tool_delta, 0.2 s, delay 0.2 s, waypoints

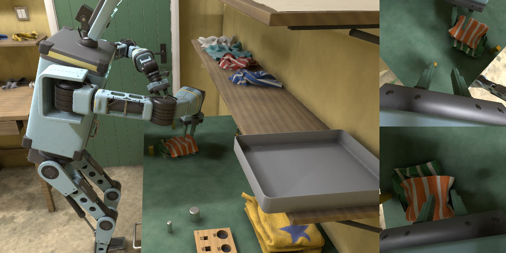R -9 741 1310, -19 98 0, 84 16 52, 35. L -124 648 1486, 41 81 -42, -72 0 -69, 38. Base. Camera 1600, 0 47 88, 100 0 0

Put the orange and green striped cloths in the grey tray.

R501500493495502500524 L500500501 B500500500
